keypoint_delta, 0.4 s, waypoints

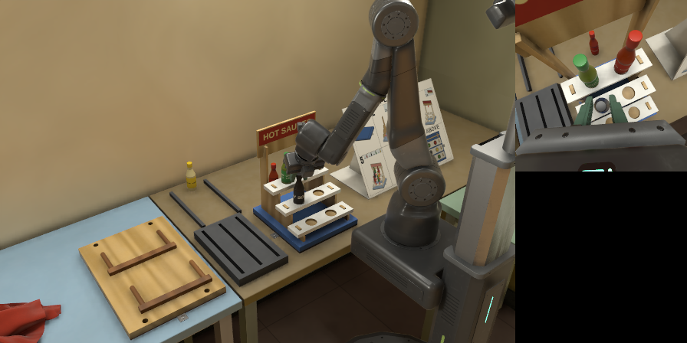R 101 835 1314, -12 86 49, 97 -1 25, 29. Base. Camera 1844, -1 53 85, 100 3 0

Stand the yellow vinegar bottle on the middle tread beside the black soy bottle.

R501488495489501497510502501 B500499500
